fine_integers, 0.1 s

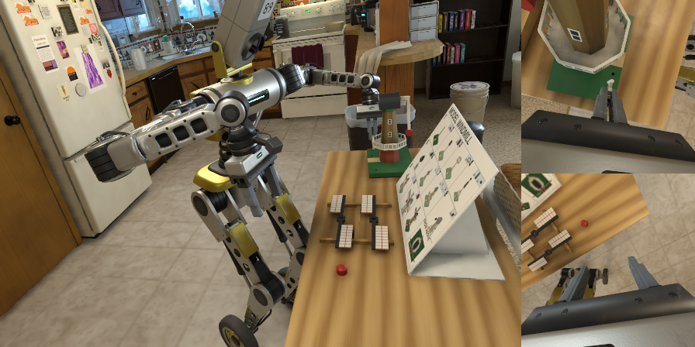R 423 -299 232, 15 9 -98, 21 -98 -5, 70. L 257 427 77, 24 -35 -91, -83 -55 0, 5. Base. Camera 934 -745 624, -68 59 -43, 70 70 -16
42290,-29877,23151,-30439,-3235,-2481,7013,25658,42721,7652,25436,-13626,5657,534,0,0,0

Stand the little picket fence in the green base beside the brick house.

42287,-29878,23111,-30440,-3237,-2479,7013,25139,39977,7351,25274,-13812,5622,0,-1,-4,-3
